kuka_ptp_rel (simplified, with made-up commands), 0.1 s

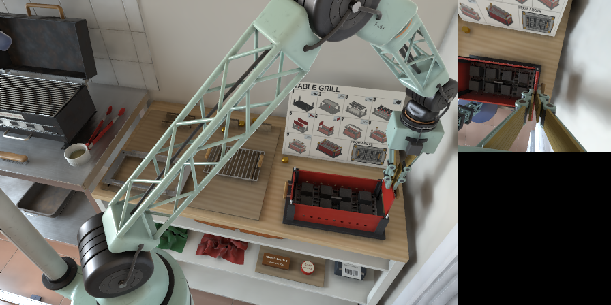R joints 42 42 95 -3 46 -51, 628 -552 192, -5 -1 -100, 20 -98 0, 4. Torso joints 153. Base. Camera -176 -402 1054, 61 32 -72, 41 -91 -5

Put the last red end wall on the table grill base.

PTP_REL {A1 0.23, A2 -0.15, A3 0.59, A4 0.59, A5 -0.92, A6 -0.68}
GRIP(0.0)
